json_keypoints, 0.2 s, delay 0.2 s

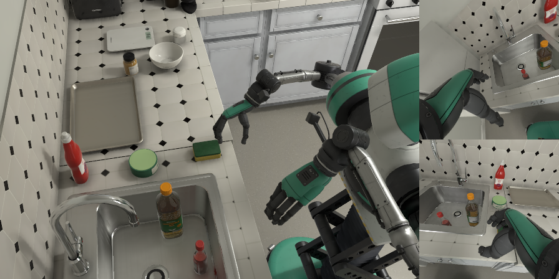R 398 -262 156, 13 50 -85, 97 -25 0, 61, tips 15 10 125, 21 86 126, 4 86 125, -12 87 122, -27 89 109. L 348 105 337, 0 -1 -100, -97 -26 0, 96, tips 15 12 123, 21 -106 124, 4 -106 125, -13 -107 122, -28 -104 102. Camera 628 577 1170, -12 -64 -76, -98 19 -1
{"right": {"points": [382.7, -322.5, 258.2, 359.4, -252.3, 155.5, 437.6, -272.2, 155.9], "thumb": [15.2, 10.3, 124.7], "index": [21.0, 85.6, 125.7], "middle": [4.0, 86.2, 125.3], "ring": [-12.4, 86.8, 121.7], "little": [-27.0, 89.1, 109.2]}, "left": {"points": [348.0, 106.0, 457.1, 291.8, 89.7, 337.4, 403.7, 119.9, 336.9], "thumb": [15.0, 12.0, 123.1], "index": [21.1, -105.7, 124.2], "middle": [4.0, -106.2, 125.3], "ring": [-12.6, -106.9, 121.5], "little": [-28.2, -104.4, 102.2]}}

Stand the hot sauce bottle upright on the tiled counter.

{"right": {"points": [408.8, -259.1, 231.3, 390.5, -185.2, 129.5, 470.0, -212.1, 130.2], "thumb": [15.3, 7.5, 124.6], "index": [21.0, 86.7, 125.7], "middle": [4.1, 86.0, 125.8], "ring": [-12.5, 86.6, 121.7], "little": [-27.0, 89.1, 109.4]}, "left": {"points": [342.3, 120.8, 457.0, 286.2, 103.7, 337.3, 397.3, 136.9, 336.7]}}
